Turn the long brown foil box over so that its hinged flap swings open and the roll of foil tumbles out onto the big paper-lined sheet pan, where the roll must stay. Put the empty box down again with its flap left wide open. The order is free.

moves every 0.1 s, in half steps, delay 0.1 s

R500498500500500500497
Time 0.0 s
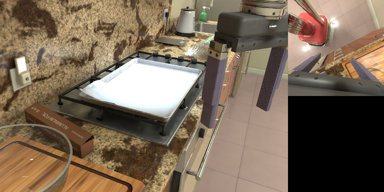C527 R547559352500600500413500451128

R497500501500502500500
R493500505499506502500
R487502512497510505500
R480506517496514507497
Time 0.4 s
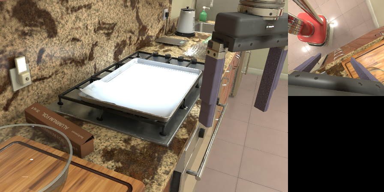C527 R545560353499600500411499454125

R470512523495520511500
R461514530492528512497
R453518537490534515500
R445524544488540519497
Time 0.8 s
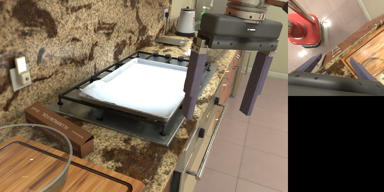C527 R538563358491599495405490470119

R436526551488546523500
R427530557485552526497
R422534562482556527500
R421538563481558529497
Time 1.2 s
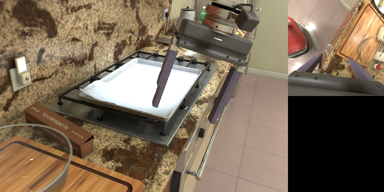C527 R524570370472596491404473508113

R421540563481558529500
R424542563479558528497
R428544560477556529500
R430544559477556529497
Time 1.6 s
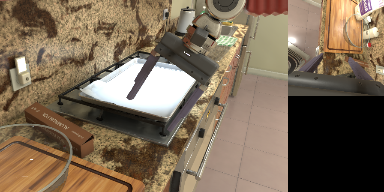C527 R507579384450587494424460551107

R432546555475556528500
R436548553475556528497
R440550553475556528500
R442552549474556530497
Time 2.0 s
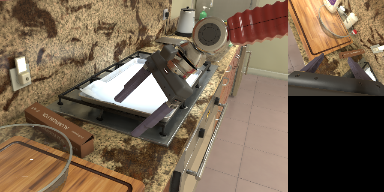C527 R493590396433575503461462584101

R446556545473556531500
R453558541473554531497
R460558536476550530500
R465556530479546528497
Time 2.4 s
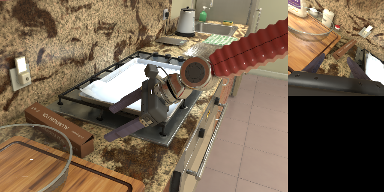C527 R482602406423561519506477597095

R473552522482542527500
R479546519486536524497
R485538513488528519500
R489530508492522516497
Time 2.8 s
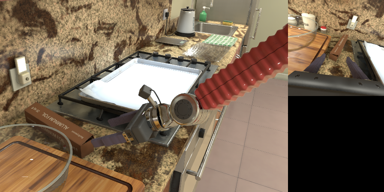C527 R477612411421551534535492593089

R493520505495516511500
R496512503496510507497
R499506502
R500500500501502503497
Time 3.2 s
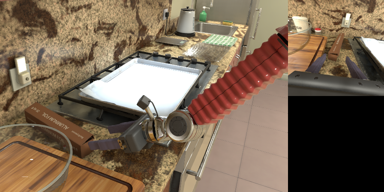C527 R475618412422546542547500588083

R500498500500500500500
R501498498500500500497
R500498500500500500500
R501498498500500500497
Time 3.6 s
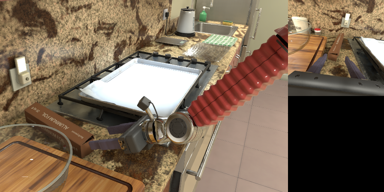C527 R475618412422545542548500588077

hold
R500496500500500500497
R500496500
R501496498500500500497
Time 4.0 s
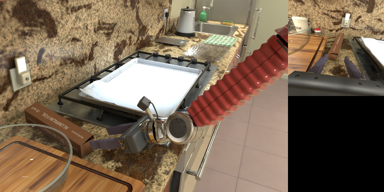C527 R475618413422545542548500588071

R501496498
hold
hold
R500506500
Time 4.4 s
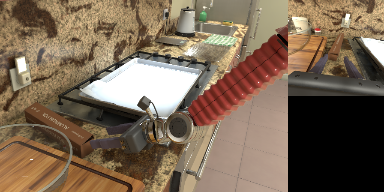C527 R475618412422545542548500588068

R496516498500498500500
R493530496500496500497
R488542496500494500500
R475550501500494500500
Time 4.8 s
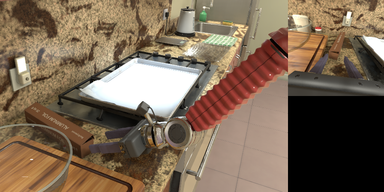C527 R474623412421545541546500589068

R463548506500492500500
R461530512
R463510515
R466500514
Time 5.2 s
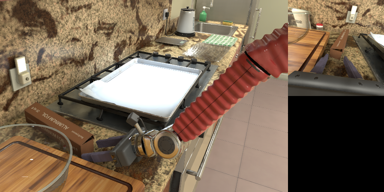C527 R466631414419545538542500591065

R470498516
R481500520500502500500
R497498523500504500500
R512498526500506500500
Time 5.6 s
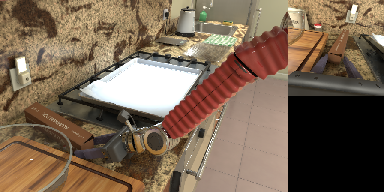C527 R461632418420546538543500590065

R523498530500510500500
R528498530500512500500
R525498526502510501500
R513498518505508507500
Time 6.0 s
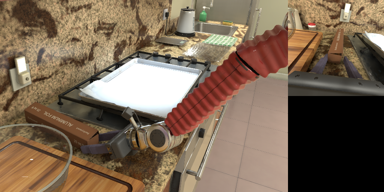C527 R465632423422546543549500587065

R502496505507504513500
R487496491511500519500
R477498484512500521500
R472498493511500519500
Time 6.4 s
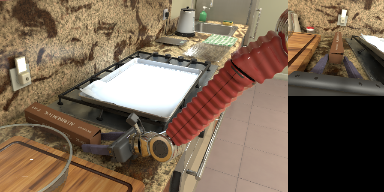C527 R465631425420536548551500586065

R469496509509500513500
R469498518504500509500
R471498517503500504500
R475496514
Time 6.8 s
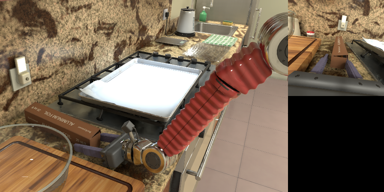C527 R458632427417525550551500586065

R484498510
R493498505
hold
hold
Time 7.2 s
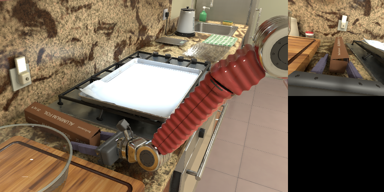C527 R455631428417524550552500586065

hold
R500498500500500500497
hold
hold
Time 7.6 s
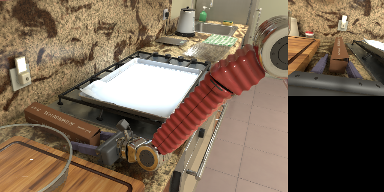C527 R455632428417524550551500586065

R501496498500500500497
hold
R500498500500500500497
R500498500
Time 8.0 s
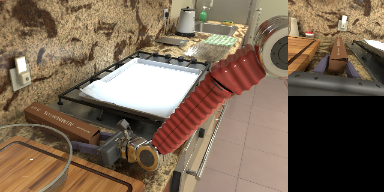C527 R455631428417524550551500586056

R500498500500500500497
hold
R500498500500500500497
hold
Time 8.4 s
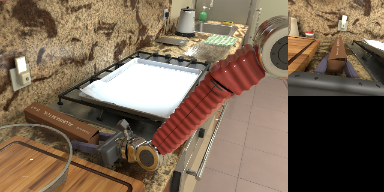C527 R455631428417524550551500586051

R500498500500500500497
hold
R501498498500500500497
R501494498
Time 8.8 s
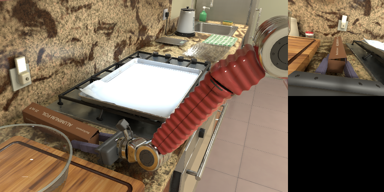C527 R455631428417524550551500586049

R500488500
R500476500
R500462500
R500454500
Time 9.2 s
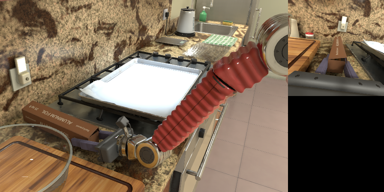C527 R455629428417525550551500586049

R500454500
R500460500
R501472498
R501484498
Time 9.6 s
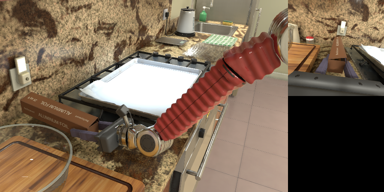C527 R455620428417525550551500586049

R500492500501500503500
hold
hold
hold
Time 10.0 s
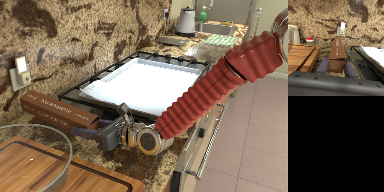C527 R455619428417524550551500586049

R500490500
R502480501
R505464503
R510452507
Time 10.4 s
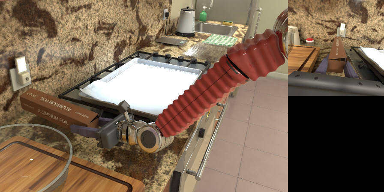C527 R455616429417524550551500586049

R520440519500502500500
R534432530501504498500
R554430545502508496500
R569434559505514494500
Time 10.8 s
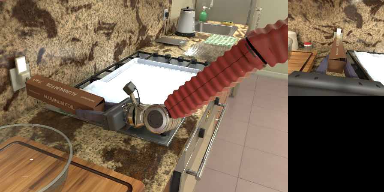C527 R461604434418525552553499585049

R578444568512518490500
R584454573517520484500
R589464578526520475500
R592474580532518467500
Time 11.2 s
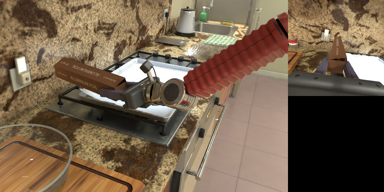C527 R478593449428527564563486577049

R595482583537516462500
R593486582539516457500
R590492583539512453500
R588494580539510453500
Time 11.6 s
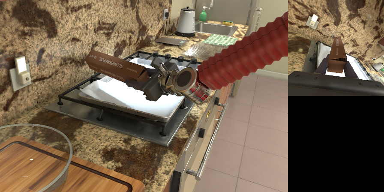C527 R498589466444527578560448561049

R581498574539506453500
R575500569538504452500
R568500561538502452500
R557500551538498452500
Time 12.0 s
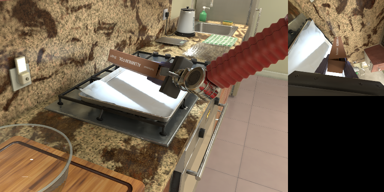C527 R516589482456522587536415540049

R539500538537496453500
R524498523537496453500
R511494510538496456500
R504494502534496459500
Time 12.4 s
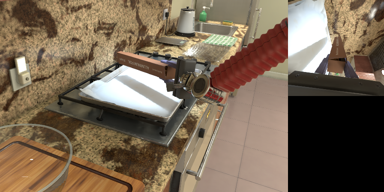C527 R523590489459514590505402518049

R499494497530496463500
R498494499528496467500
R498494499527496469500
R500494500526496470500
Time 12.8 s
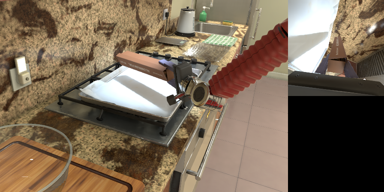C527 R524589489458504591473404492049

R501494498522496473500
R498494499522496473500
R498494499522496473500
R500496500522498473500
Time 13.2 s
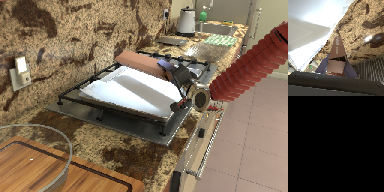C527 R523588489455497589454415474049

R499494497522498473500
R497494496522496473500
R499494497522496473500
R498496499522496473500
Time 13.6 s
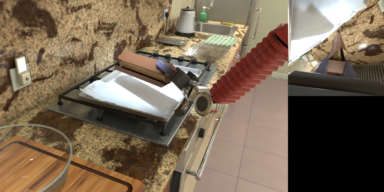C527 R523588489452493587438432460049

R498496499522496473500
R498496499521496475500
R499496497521496477500
R499496497519498480500
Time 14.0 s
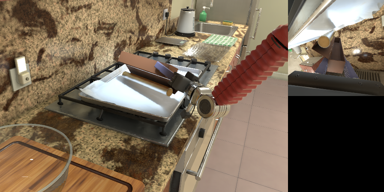C527 R522587488447489584428453449049

R500496500514498485500
R500498500507498490500
R501498498503500495500
hold
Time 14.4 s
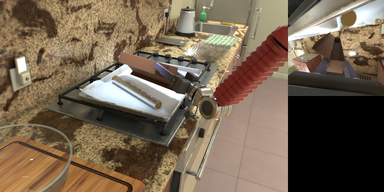C527 R522587488445487582424466444049

hold
hold
hold
hold
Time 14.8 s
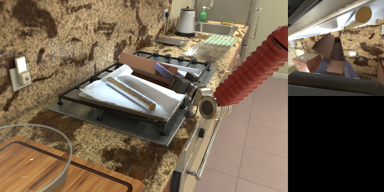C527 R522587488445488583424466445049

hold
hold
hold
R500492500498500504500
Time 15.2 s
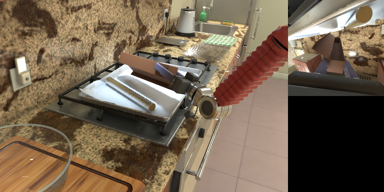C527 R522587488445488583424466445049

R498488499496500507500
R496482496492502512500
R493478492487502518500
R486476484481504524500
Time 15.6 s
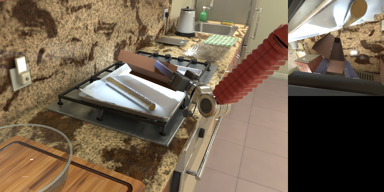C527 R522585488447488584426458447049

R478476478478504531500
R469476469474504538500
R461480462469504545500
R454484457465504547500
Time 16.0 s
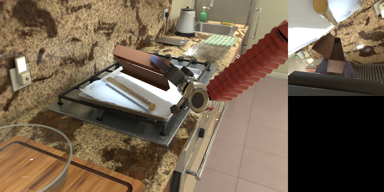C527 R516580482452491587439432459049

R450486453462504550500
R449490450462502550500
R449494450463500551500
R446498451462498550500
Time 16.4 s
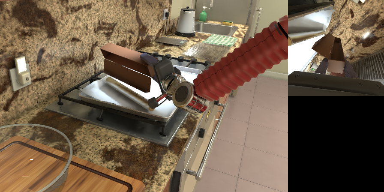C527 R505578472457499590470406484049

R446502451460498549500
R448504452460496549500
R448506452460496549500
R449508454461496547500
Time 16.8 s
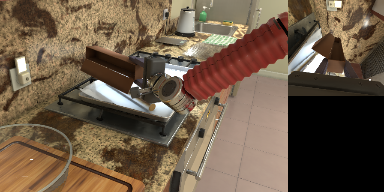C527 R493579462454509588508401514049

R449512454459494547500
R449514454457492546500
R449516454457490546500
R451518455455490545500
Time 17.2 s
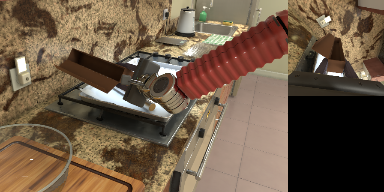C527 R482582451446518582539419544049

R451520455453490544500
R451524455453490544500
R452532458453488541500
R455536460457488537500
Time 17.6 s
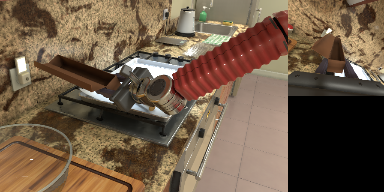C527 R472587443435524572555450567049

R460540464459488533500
R458552463463486529500
R454572462469484522500
R458590463479486516500
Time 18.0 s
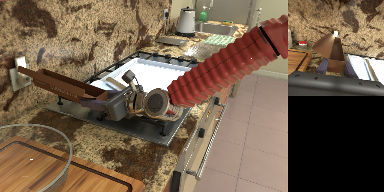C527 R461599434421526555555491583049

R469598473
R480594481
R490582488500498500500
R496564494
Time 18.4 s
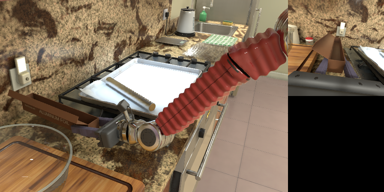C527 R455620429417526550552499586049

R498548499
R500534500
R500524500
R500512500
